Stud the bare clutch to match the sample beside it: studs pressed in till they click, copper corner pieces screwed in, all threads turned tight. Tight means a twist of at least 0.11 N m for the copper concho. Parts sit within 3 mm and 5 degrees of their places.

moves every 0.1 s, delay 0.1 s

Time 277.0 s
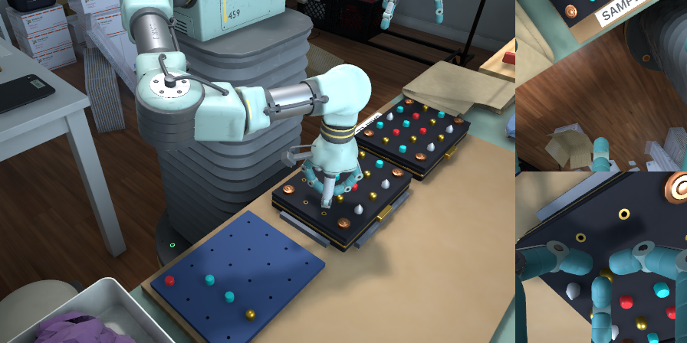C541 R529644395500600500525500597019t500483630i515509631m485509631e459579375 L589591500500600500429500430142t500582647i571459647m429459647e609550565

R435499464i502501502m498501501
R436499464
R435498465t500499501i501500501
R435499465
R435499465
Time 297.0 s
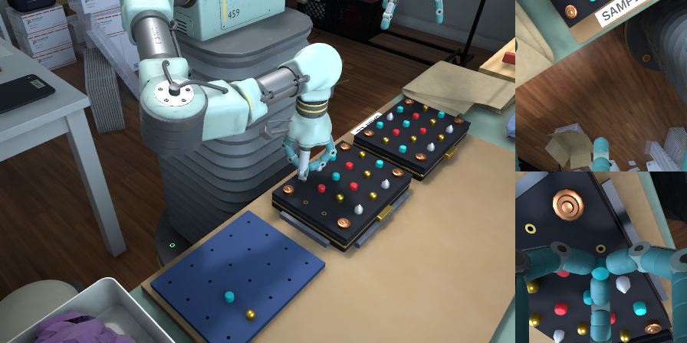C541 R525644418500600500525500597012t500485632i512507632m487507632e467584377 L589591500500600500429500430142t500582647i571459647m429459647e609550565

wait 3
R498499500
hold
hold
R499506500t500503498i496497497m505496497
R499513500t500504498i495496497m506496496
R499517500t500505498i494496497m506496496
R498516500
R499512500
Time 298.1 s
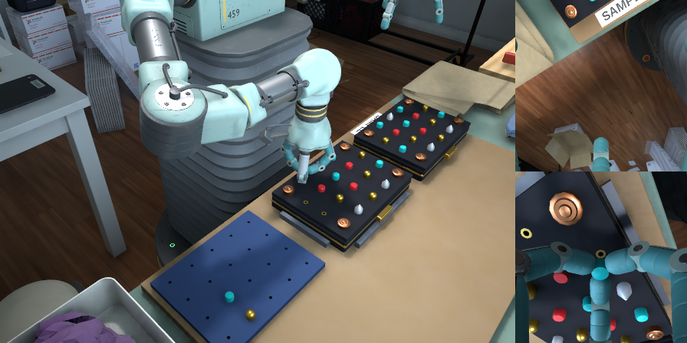C541 R525648418500600500525500597011t500486632i512506632m488506632e467586378 L589591500500600500429500430142t500582647i571459647m429459647e609550565

R499508500m506496496
hold
hold
hold
hold
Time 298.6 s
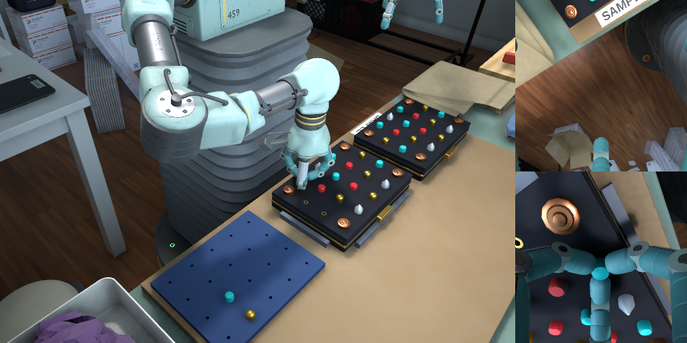C541 R525651418500600500525500597011t500486632i512506632m488506632e467588378 L589591500500600500429500430142t500582647i571459647m429459647e609550565

Rt500502498i497498498m503498498
Rt500499500i499500500m501500500
Rt500498500i501501500m499501500
Rt500497500i503501500m498501500
hold
Ri502501500
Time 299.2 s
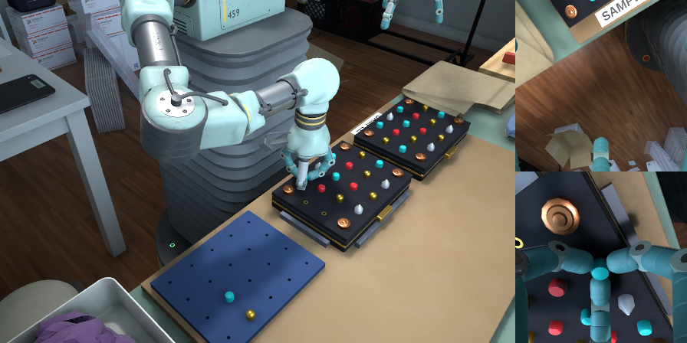C541 R525651418500600500525500597016t500483632i514507632m486507632e467588378 L589591500500600500429500430142t500582647i571459647m429459647e609550565

R499497500
R499492500i501501500
R499490500t500505501i495499501m504498501
hold
Ri495498500m504498500
